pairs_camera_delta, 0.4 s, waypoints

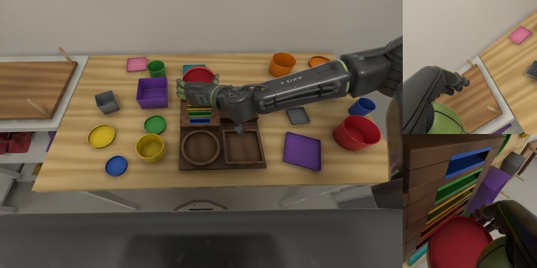R -8 -164 573, -2 -69 72, -93 28 24, 96, tips 14 -13 122, 21 106 124, 4 105 125, -13 100 122, -28 101 104. L -479 -128 277, 0 49 87, 1 87 -49, 96, tips 15 12 123, 21 -106 124, 4 -106 125, -13 -107 122, -28 -104 102. Base. Head -1 61. Camera 508, 0 -49 -87

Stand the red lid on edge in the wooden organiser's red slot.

R: position x=+0 y=+8 z=+6 rotation rx=+4.0 ry=-0.2 rz=+0.1 grip=-7 thumb thumb_x=+1 thumb_y=+16 thumb_z=+4 index index_x=-1 index_y=-10 index_z=+2 middle middle_x=+1 middle_y=-6 middle_z=+1 ring ring_x=+1 ring_y=-2 ring_z=+1 little little_x=+0 little_y=+0 little_z=+0 | L: position x=+0 y=+0 z=+0 rotation rx=+0.0 ry=-0.1 rz=+0.0 | base forward=+0 left=+0 turn_left=+0.0 | head pan=+0.1 tilt=+0.0
